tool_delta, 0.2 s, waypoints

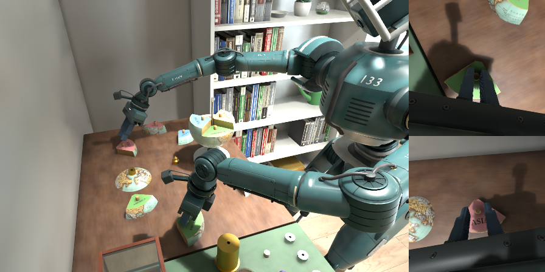R -313 543 868, -51 81 -28, -50 -1 87, 26. L -54 572 497, -32 94 10, 29 0 96, 11. Base. Camera 616, 0 53 85, 100 1 0

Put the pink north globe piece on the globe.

L509505476500500501489 B500500500
